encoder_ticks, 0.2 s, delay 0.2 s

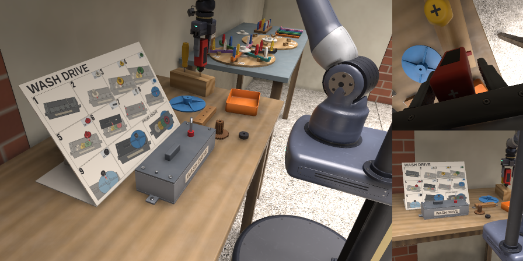R joints 22 47 56 0 76 -12, 589 -218 176, 2 0 -100, -18 -98 0, 66. Torso joints 496. Base. Camera 154 855 493, 33 -79 -51, -91 -41 4
2303,2582,2680,2050,2917,1913,66,496,0,0,2048

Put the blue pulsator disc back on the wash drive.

2297,2548,2608,2050,3023,1917,66,496,0,0,2048
